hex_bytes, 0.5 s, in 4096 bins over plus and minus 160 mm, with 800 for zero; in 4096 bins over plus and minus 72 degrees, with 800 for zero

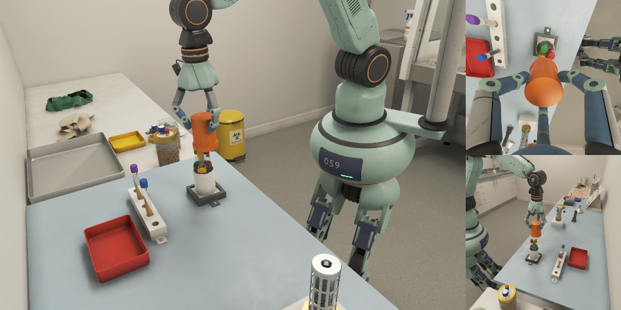R -90 323 785, 1 100 0, 99 -1 15, 52, tips 0 -33 146, 30 17 146, -30 17 146. Base. Camera 554, -2 47 88, 100 5 0

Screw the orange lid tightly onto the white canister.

93C7A48047FD7F7810BC7800800800800800800800800800800800800
